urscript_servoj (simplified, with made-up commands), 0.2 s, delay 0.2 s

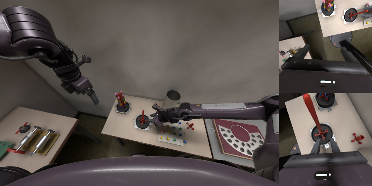R joints 77 54 -121 116 -18 -19 -107, 409 -86 108, 30 48 -83, 86 -51 2, 34. L joints 152 49 -136 124 -75 33 124, 393 241 405, 0 0 -100, -50 -87 0, 110. Torso joints 851. Base. Camera 131 -1 756, 62 -1 -78, -2 -100 0
right: servoj([1.3428, 0.9349, -2.1146, 2.0219, -0.3084, -0.3334, -1.8671])
right: rq_move(177)
left: servoj([2.6571, 0.8592, -2.3695, 2.1712, -1.3114, 0.5822, 2.1603])
left: rq_move(0)
set_torso([0.851])
set_base([0.000, 0.000, 0.0000])

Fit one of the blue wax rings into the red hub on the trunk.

right: servoj([1.3691, 1.0884, -2.0587, 2.1663, -0.6484, -0.6182, -1.3308])
right: rq_move(189)
left: servoj([2.6552, 0.8569, -2.3696, 2.1687, -1.3104, 0.5819, 2.1599])
set_base([0.000, 0.000, 0.0001])
